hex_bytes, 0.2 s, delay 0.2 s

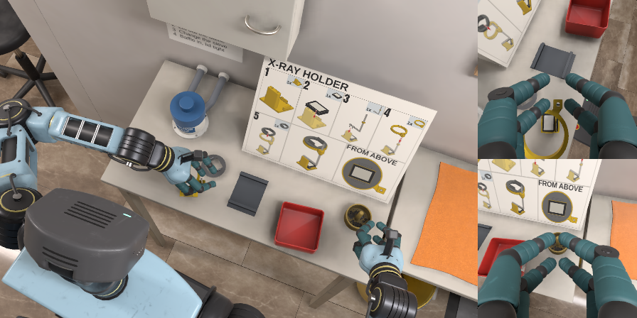R 300 1058 264, 10 64 76, 99 0 -13, 3, tips 18 -10 131, 19 9 131, -19 9 131, -19 -9 131. L -79 1113 414, 62 78 -3, -4 0 -100, 17, tips 19 17 131, 19 -17 131, -19 -17 131, -19 17 131. Base. Camera 1252, 0 92 38, 100 0 0

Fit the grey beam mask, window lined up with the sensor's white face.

89473085A8BF8A275BB3980072B8018008D68008008DF7F780072A8007817E76A472176678ED71800800800800800800800800800800800800800800800
